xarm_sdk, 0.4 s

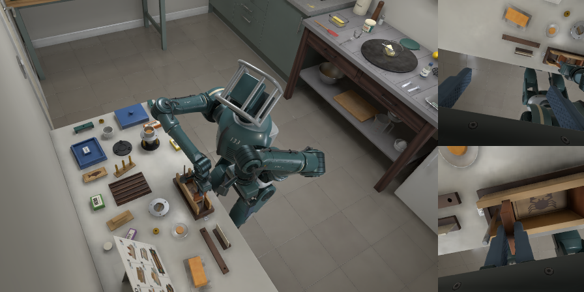R 286 78 135, 0 0 -100, 2 -100 0, 11. L 326 373 550, 0 0 -100, 0 -100 0, 110. Base. Camera 715 775 1449, -38 -53 -76, -86 49 9
right.set_servo_cartesian([286.4, 77.9, 134.8, -179.9, -0.1, 0.9])
right.set_gripper_position(84)
left.set_servo_cartesian([326.3, 372.9, 549.8, -180.0, 0.0, 0.1])
left.set_gripper_position(850)
base.move(0.0, 0.0, 0.0)

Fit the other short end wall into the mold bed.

right.set_servo_cartesian([286.4, 78.3, 100.1, -179.9, -0.1, 0.9])
right.set_gripper_position(0)
left.set_servo_cartesian([326.4, 372.8, 549.8, -180.0, 0.0, 0.1])
base.move(-0.1, -0.1, 0.0)
